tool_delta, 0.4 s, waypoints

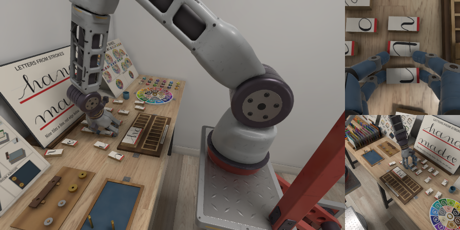R -239 496 618, 6 88 48, 99 0 -12, 35, tips 18 -27 145, 18 23 145, -18 34 146, -18 -34 147. Base. Camera 521, 5 54 84, 100 -9 0

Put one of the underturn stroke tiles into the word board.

R529522474500500500517t500493501i500511502m500499500r500500500 B500501500
